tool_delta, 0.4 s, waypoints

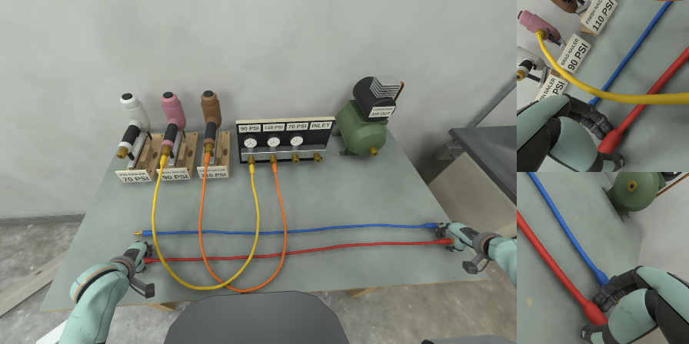R 561 630 239, 15 99 3, -6 -2 100, 27, tips 13 20 105, 20 59 105, 5 59 105. L -320 630 181, -16 99 1, 6 2 -100, 26, tips 12 -20 105, 20 -59 105, 6 -59 106. Base. Head -3 49. Camera 643, 0 78 63, 100 0 0

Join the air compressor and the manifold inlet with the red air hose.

R501500502500500500490t500505500i500494500m500495500 L500500502500500500490t501494500i500504500m500506500 B500500500 E501500
